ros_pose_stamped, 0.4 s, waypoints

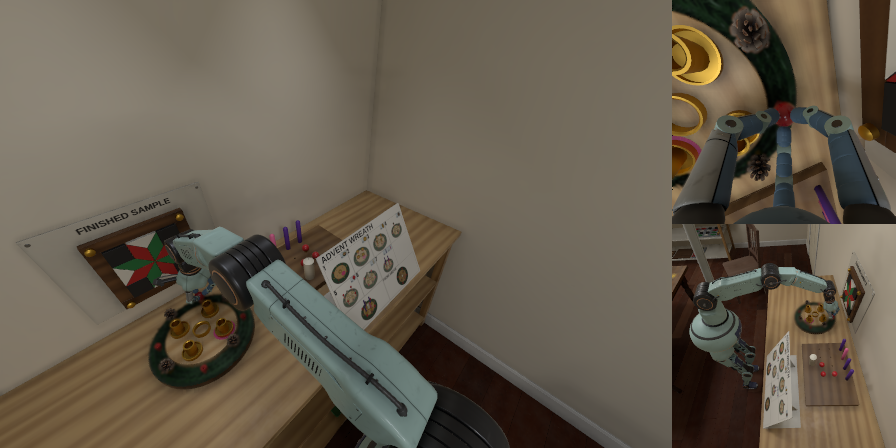R 741 84 82, 25 6 -97, 65 -75 13, 16, tips 0 -15 147, 15 9 147, -13 8 147. Base. Camera 28 148 782, 56 -57 -60, -71 -70 0
pose: {position: {x: 0.7407, y: 0.0844, z: 0.0820}, orientation: {x: 0.925, y: 0.356, z: 0.130, w: 0.019}}
gripper: {position: 0.0159}
thumb: {thumb_x: 0.0000, thumb_y: -0.0150, thumb_z: 0.1465}
index: {index_x: 0.0148, index_y: 0.0088, index_z: 0.1468}
middle: {middle_x: -0.0133, middle_y: 0.0081, middle_z: 0.1468}
base: {forward: 0.0000, left: 0.0000, turn_left: 0.000}

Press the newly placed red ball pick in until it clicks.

pose: {position: {x: 0.7296, y: 0.0488, z: 0.1179}, orientation: {x: 0.926, y: 0.356, z: 0.125, w: 0.018}}
gripper: {position: 0.0467}
thumb: {thumb_x: 0.0000, thumb_y: -0.0307, thumb_z: 0.1467}
index: {index_x: 0.0265, index_y: 0.0147, index_z: 0.1470}
middle: {middle_x: -0.0258, middle_y: 0.0154, middle_z: 0.1470}
base: {forward: 0.0000, left: -0.0001, turn_left: 0.000}
